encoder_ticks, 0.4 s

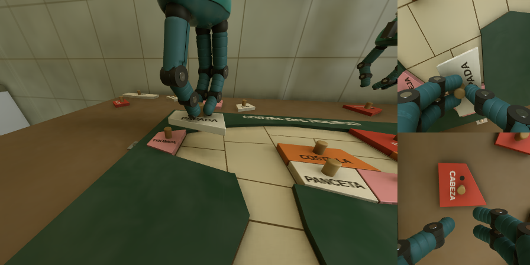R joints 103 76 -85 56 -76 87 0, 585 -491 82, 0 1 -100, -100 -3 0, 20, tips 0 -19 145, 12 18 146, -12 18 147. L joints 112 41 -73 116 97 -89 65, 370 1 82, 0 0 -100, -83 55 0, 2, tips 0 9 145, 12 -10 147, -12 -10 146. Torso joints 425. Base. Head 0 28. Camera 193 0 133, 88 0 -47, 0 -100 0
3224,2918,1079,2681,1188,3036,2046,20,0,-19,145,12,18,146,-12,18,147,3319,2518,1214,3365,3149,1036,2790,2,0,9,145,12,-10,147,-12,-10,146,425,0,0,2048,2047,2367

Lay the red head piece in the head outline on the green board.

3182,2881,1076,2586,1191,3007,2028,20,0,-19,146,12,19,147,-12,19,147,3291,2494,1189,3385,3103,1059,2811,0,0,5,144,12,-8,146,-12,-8,146,425,0,0,2048,2047,2367
